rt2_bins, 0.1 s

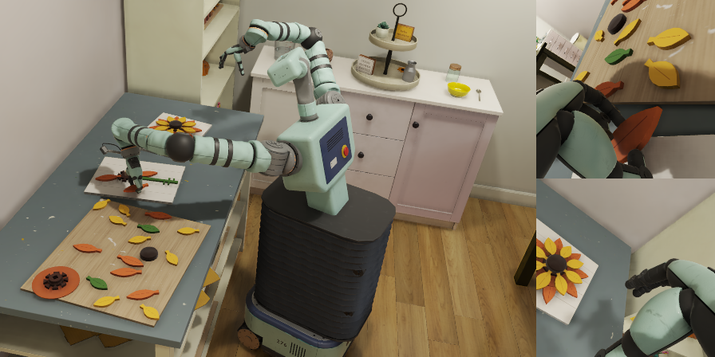R 516 -111 299, 0 0 -100, 100 0 0, 81, tips 13 -10 103, 18 89 104, 3 90 105. L 525 451 37, -2 0 -100, 90 -43 -2, 17, tips 14 -18 90, 14 -59 91, 5 -37 56. Base. Camera -542 1630 1173, 36 -75 -56, -86 -49 10

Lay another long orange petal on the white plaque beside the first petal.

0 128 128 128 128 128 128 0 128 128 128 128 128 128 128 128 128 137 124 129 128 128 114 208 128 128 128 128 128 128 128 128 128 128 128 128
